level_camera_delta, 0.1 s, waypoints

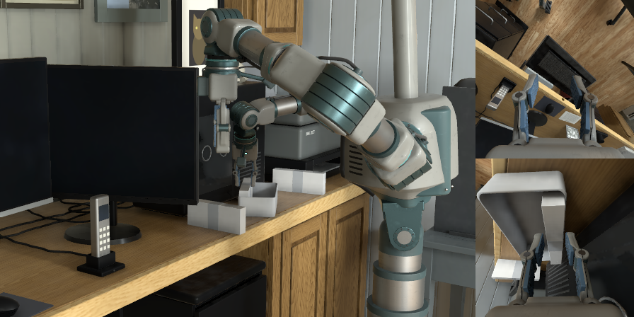R 28 489 2181, 2 94 35, -100 0 8, 33. L -29 244 1411, 0 100 0, 10 0 -99, 50. Base. Camera 1405, 0 19 98, 100 -1 0

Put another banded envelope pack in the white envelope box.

R501470489499500499500 L500500500500500500500 B500500500
